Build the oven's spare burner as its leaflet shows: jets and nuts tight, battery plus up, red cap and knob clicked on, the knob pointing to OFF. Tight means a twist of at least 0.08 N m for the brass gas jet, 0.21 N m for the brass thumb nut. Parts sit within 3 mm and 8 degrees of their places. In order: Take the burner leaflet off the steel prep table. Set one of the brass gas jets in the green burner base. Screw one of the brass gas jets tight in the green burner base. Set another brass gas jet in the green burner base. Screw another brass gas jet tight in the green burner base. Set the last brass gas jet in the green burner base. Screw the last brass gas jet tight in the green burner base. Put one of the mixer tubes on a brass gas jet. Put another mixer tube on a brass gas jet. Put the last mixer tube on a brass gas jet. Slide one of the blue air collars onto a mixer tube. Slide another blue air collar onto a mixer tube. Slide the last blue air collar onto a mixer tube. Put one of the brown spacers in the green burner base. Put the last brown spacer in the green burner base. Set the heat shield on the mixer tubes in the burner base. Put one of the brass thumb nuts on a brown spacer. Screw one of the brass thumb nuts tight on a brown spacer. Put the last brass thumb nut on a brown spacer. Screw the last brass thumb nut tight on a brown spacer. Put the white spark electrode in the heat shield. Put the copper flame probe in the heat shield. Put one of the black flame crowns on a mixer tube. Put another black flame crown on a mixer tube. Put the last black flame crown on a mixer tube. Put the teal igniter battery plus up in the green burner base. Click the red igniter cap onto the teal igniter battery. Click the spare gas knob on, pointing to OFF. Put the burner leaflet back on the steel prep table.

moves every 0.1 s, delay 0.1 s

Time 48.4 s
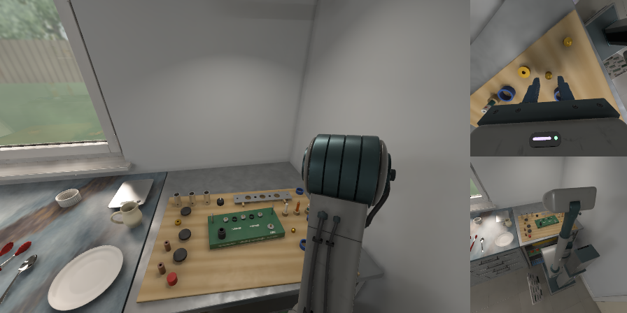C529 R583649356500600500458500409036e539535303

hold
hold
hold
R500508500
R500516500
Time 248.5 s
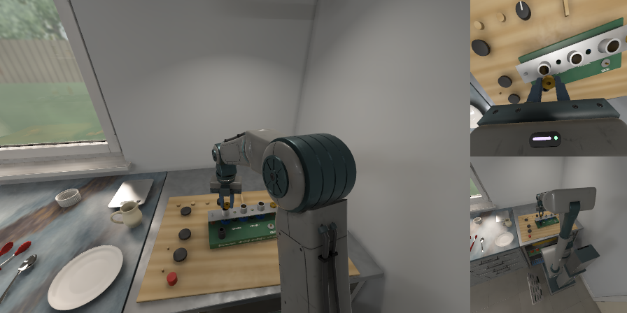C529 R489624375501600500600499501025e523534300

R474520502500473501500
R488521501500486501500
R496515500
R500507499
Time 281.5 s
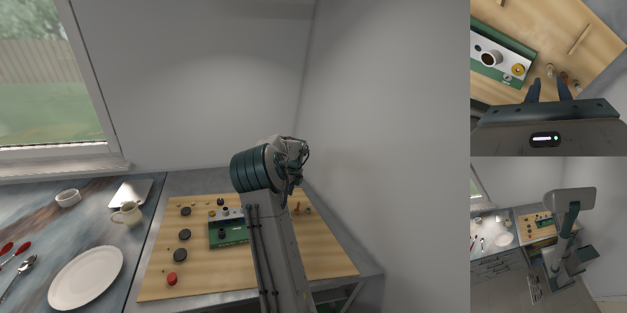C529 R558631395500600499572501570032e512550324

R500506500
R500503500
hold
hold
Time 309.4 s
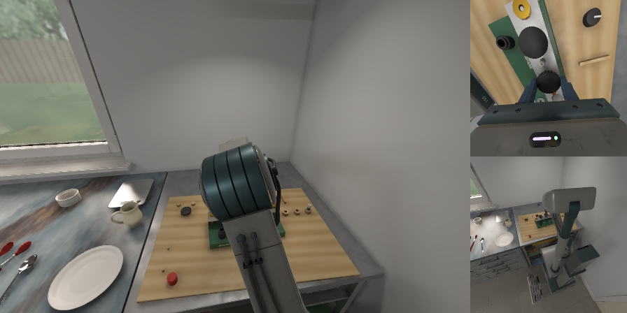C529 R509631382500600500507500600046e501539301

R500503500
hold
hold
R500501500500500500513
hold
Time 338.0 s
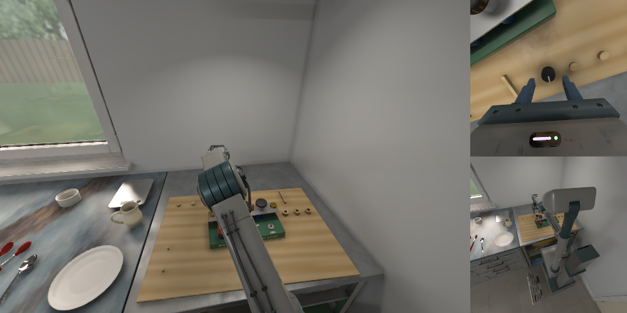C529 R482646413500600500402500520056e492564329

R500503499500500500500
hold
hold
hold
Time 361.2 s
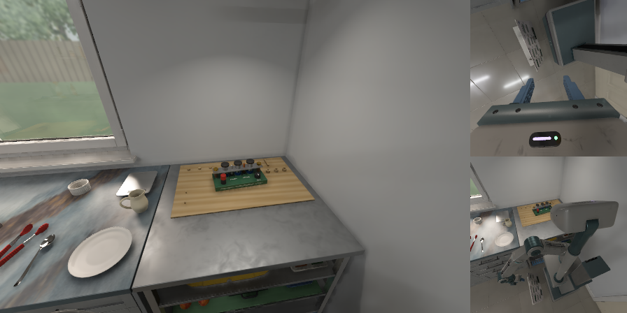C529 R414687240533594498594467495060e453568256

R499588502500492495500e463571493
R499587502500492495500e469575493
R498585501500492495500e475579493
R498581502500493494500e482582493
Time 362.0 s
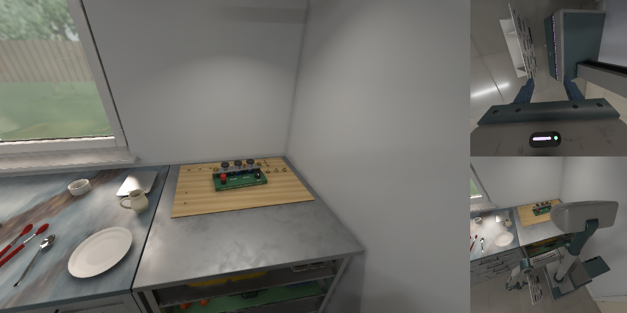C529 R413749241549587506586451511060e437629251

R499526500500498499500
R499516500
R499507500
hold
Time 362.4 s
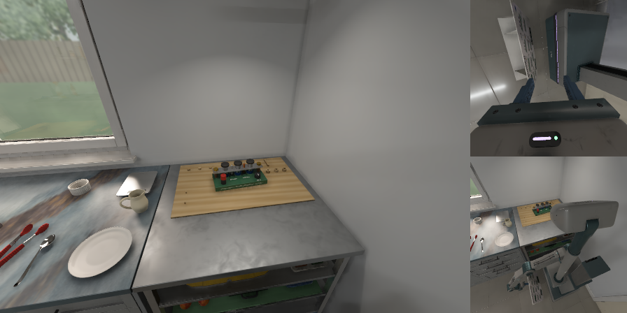C529 R413756241550586507585449512060e439639251

hold
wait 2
R500501500
R500504500e500504499
R500509500e500509499
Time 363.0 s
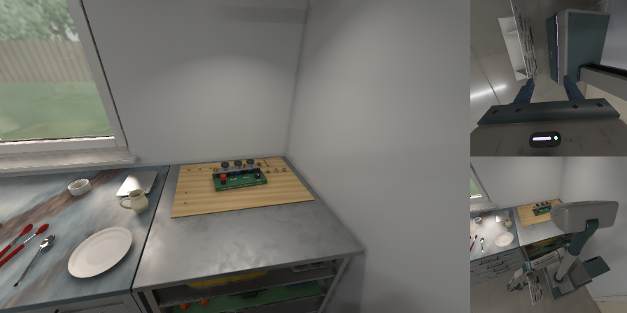C529 R413757241550586507586450512060e439639251

R500515500e500515499
R500520500e500520500
R501525500e500525500
R500528500e501529500
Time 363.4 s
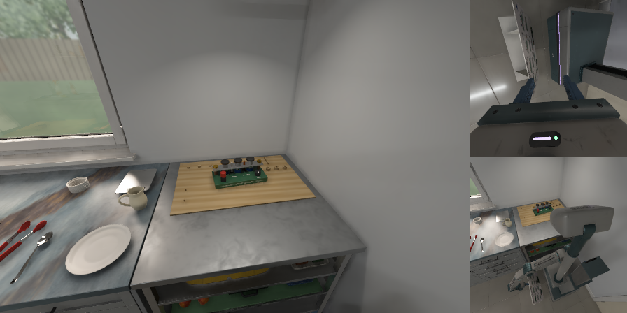C529 R413757241550586507586450512060e439640251

R500527500e501528500
R500524500e500525500
R500523500e500524500
R500522500e500522500
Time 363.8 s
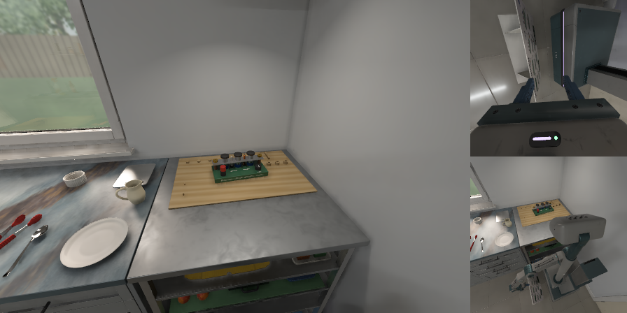C529 R413758241550586507586450512060e439642251

R500522500e500522500
R500523500e500523500
R500522500e500522500
R500522500e500522500
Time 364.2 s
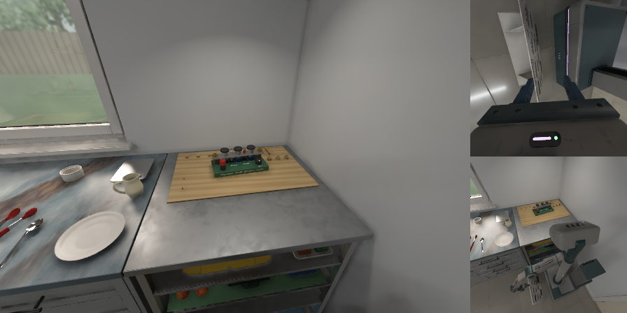C529 R413758241550586507586450512060e439642251

R500522500e500522500
R500522500e500522500
R500522500e500521500
R500523500e500523500
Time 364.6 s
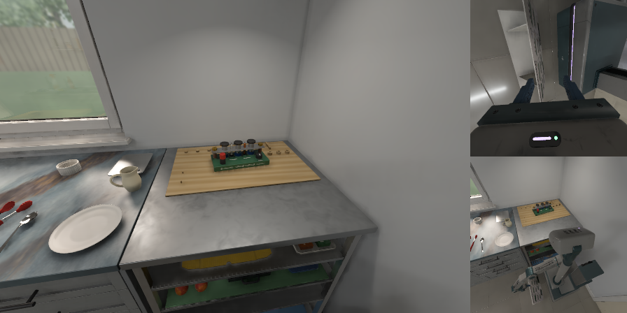C529 R413758241550586507586450512060e439641251

R501523500e500523500
R500521500e500522500
R500520500e500520500
R500521500e500521500
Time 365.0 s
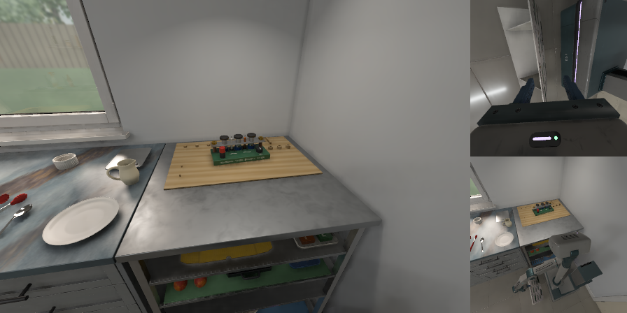C529 R413758241550586507586450512060e439642251

R500520500e500520500
R500520500e500520500
R500519500e499519500
R500517500e498515500
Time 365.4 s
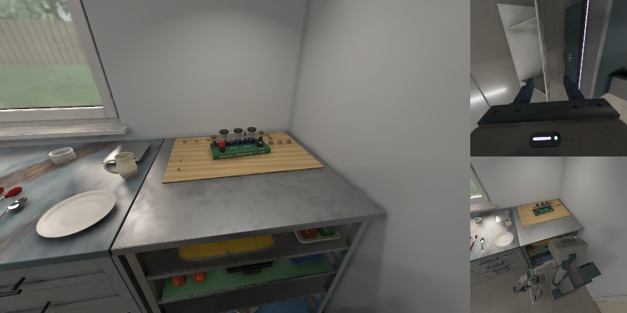C529 R413758241550586507586450512060e439642251

R500511500e499509500
R500505500
hold
hold
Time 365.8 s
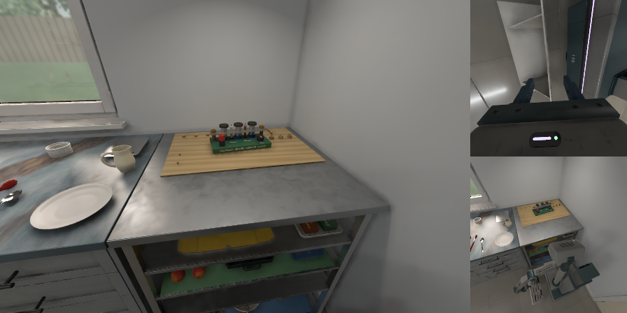C529 R412756241550587507586450512060e439638251

hold
hold
R503505501
R507510501
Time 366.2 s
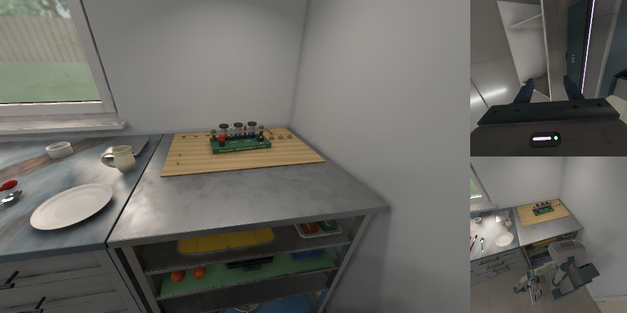C529 R413757241550587507586450512060e439639251

R512518502
R514522502
R515524503
R513522502
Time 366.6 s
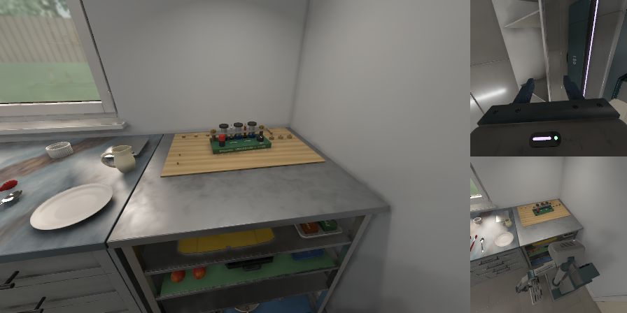C529 R417764242550586507586450512060e439642251

R509516501
R506510500
R502504500
hold
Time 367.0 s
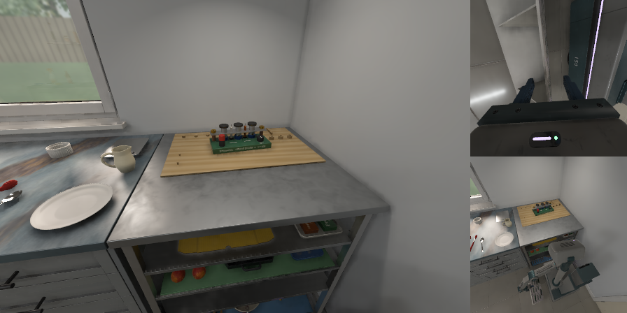C529 R421770242550586507586450512060e441647251

hold
R500500500500500500460
R501500500500500500460
R501500500500500500460
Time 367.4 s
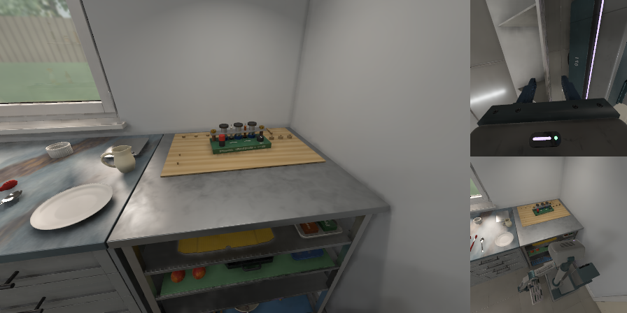C529 R421770242550586507586450512036e441647251

R500500500500500500479
hold
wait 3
R500499500
R500496500e500495500
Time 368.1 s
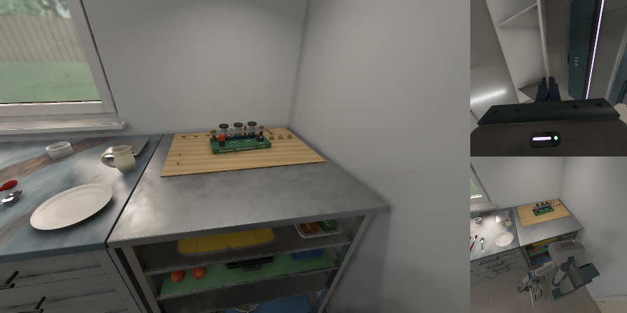C529 R421770242550586507586450512003e441647251

R500491500e500490500
R500485500e500485500
R500480501e500481500
R500476500e499476500
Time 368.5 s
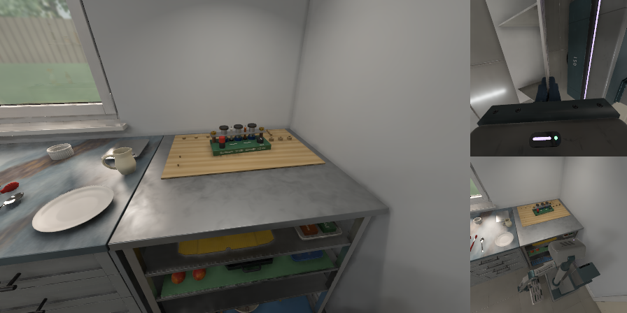C529 R421769242550587507586450512003e440646251

R500475500e499475500
R500476500e499477500
R500479500e500481500
R500482500e501483500
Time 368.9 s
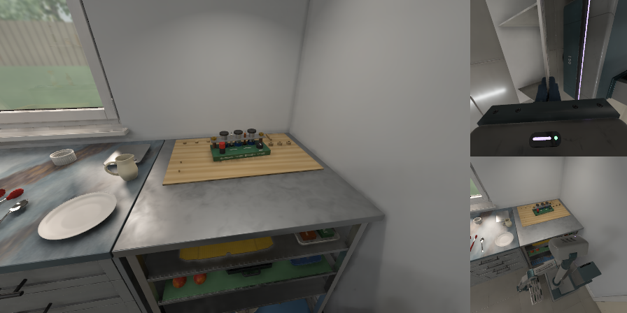C529 R421768242549587507586450512003e440644251

R501482500e501483500
R501480500e501481500
R500478500e501479500
R500476500e500477500
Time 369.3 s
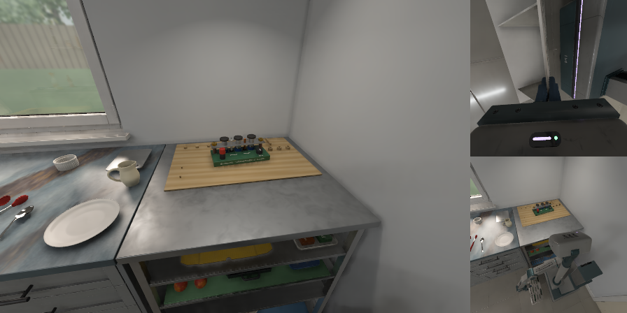C529 R421768242549587507586450512003e440646251

R500477500e500477500
R500480500e500481500
R501483500e501484500
R500481500e501482500
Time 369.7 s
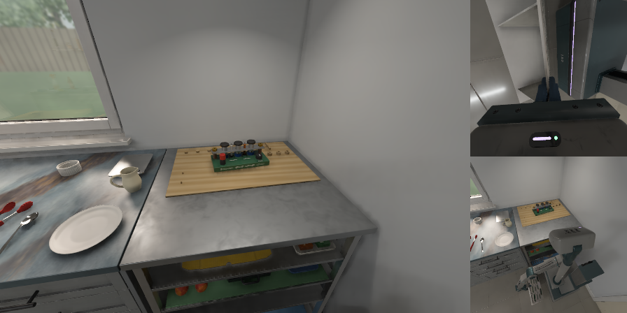C529 R421768242549587507586450512003e440644251

R500479500e500480500
R500480500e500481500
R500482500e501483500
R500481500e501482500
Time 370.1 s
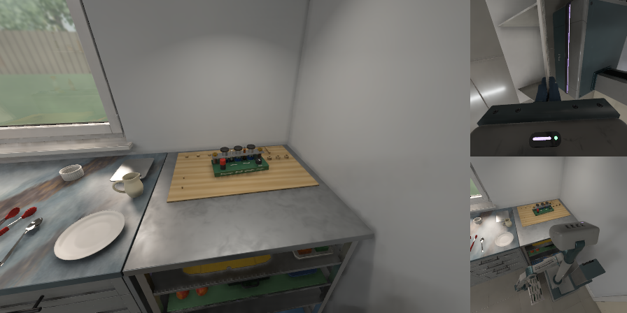C529 R421768242549587507586450512003e440644251

R500480500e501481500
R500479500e501480500
R501478500e500478500
R501479500e500480500
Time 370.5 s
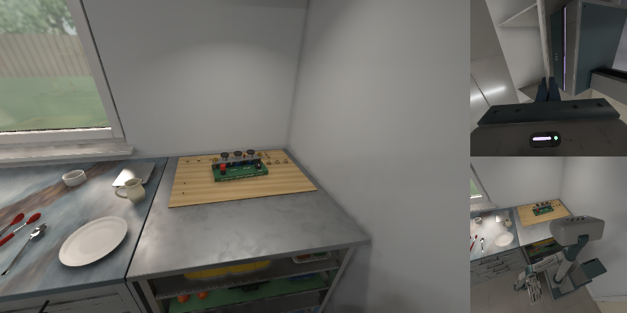C529 R421768242549587507586450512003e440645251

R500479500e500480500
R500480500e500482500
R500481500e500482500
R500482500e501483500
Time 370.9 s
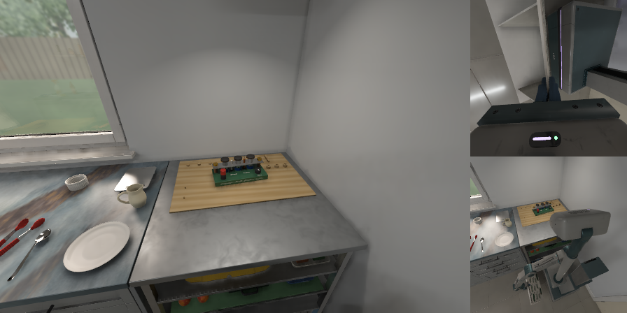C529 R421768242549587507586450512003e440645251

R500480501e500481500
R500481500e501483499
R500479500e500480500
R501480500e500481500
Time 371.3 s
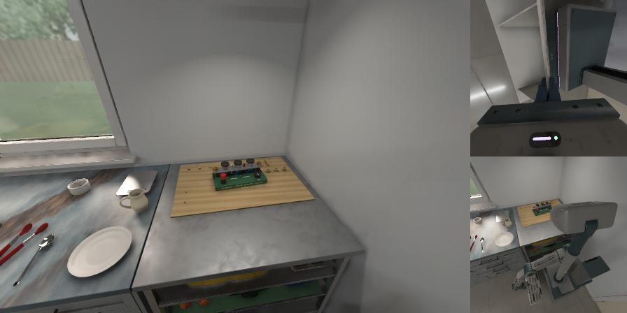C529 R421768242550587507586450512003e440645251

R500481501e500481501
R501483500e501484500
R500485500e502487500
R500489500e503492500
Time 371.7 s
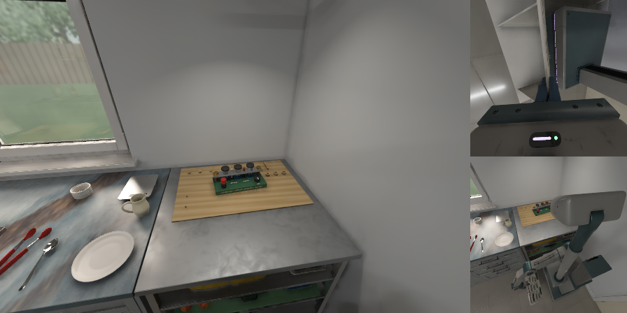C529 R421768242549587507586450512003e440645251

R500494500
hold
hold
R499491500
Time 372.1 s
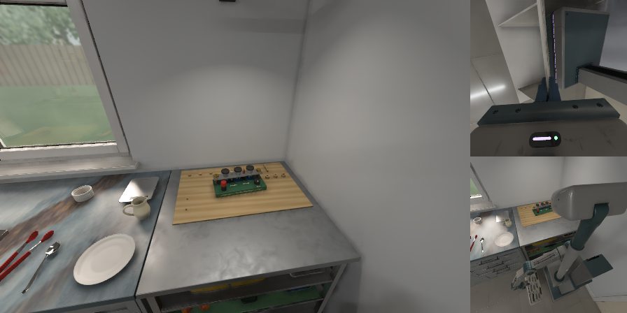C529 R421770242550587507586450512003e441647251

R499481499
R497463498
R496447497
R493429496
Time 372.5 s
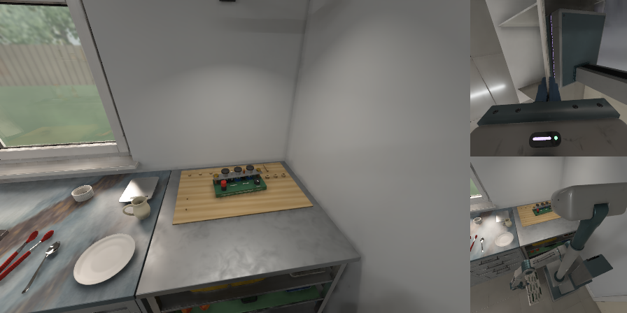C529 R420760242549587507586450512003e439639251

R492418495500500500500
R491412495500500502500e505419499
R491411495500500503500e512420499
R491410495500500503500e519422501
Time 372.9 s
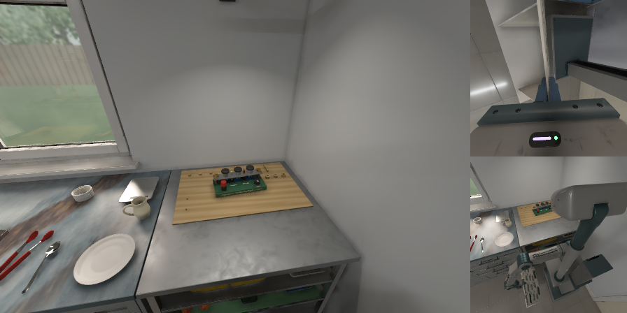C529 R416724240547588507587453512003e439602251

R491410495499500503500e523428503
R491410495499500504500
R491411495499500504500
R491411495500500504500
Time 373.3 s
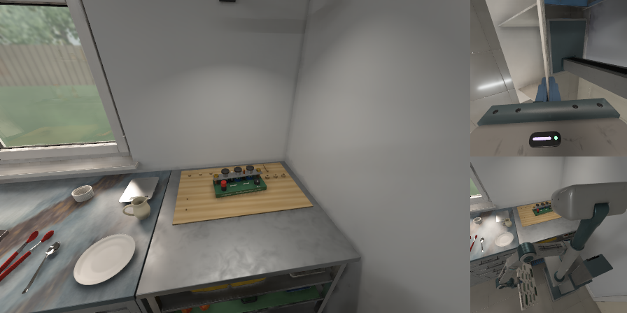C529 R413693238542591506590458513003e447581252

R491412495500500504500
R491411495499500504500e533457502
R491412496499500504500
R492412499499500505500
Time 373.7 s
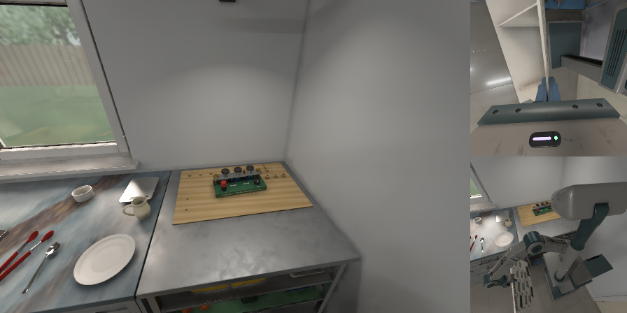C529 R410657236537593505592462513003e459560254

R495412503500500505500
R500413513500501505500
R506418524500503504500
R513428538499506504500e538472515
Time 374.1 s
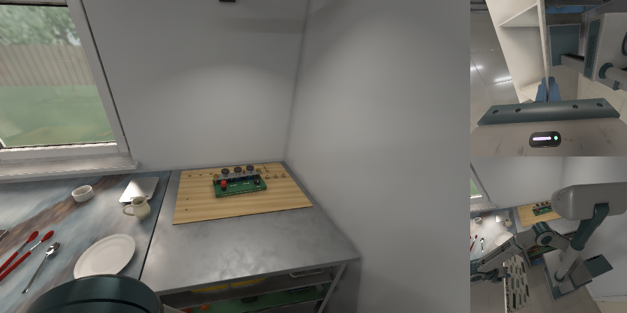C529 R409618240531595504594469511003e475545259

R520440549499507504500e541473516
R526454559500508503500
R530466565501508502500
R533477570501508500500
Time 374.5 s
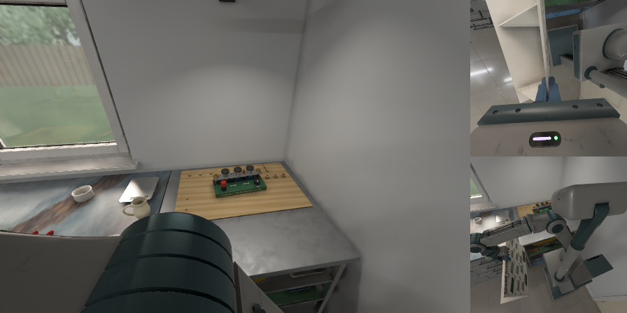C529 R419599262526596500596474502003e491535266

R535485572501507500500
R536491572501507500500
R536493572501507500500
R536494572500507500500
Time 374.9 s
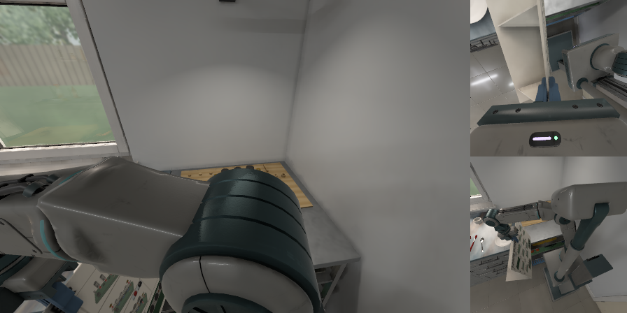C529 R433594291526597497596474492003e503531272

R537494572500507500500
R540494570501510499500
R543494566501513499500
R545496559501516500500
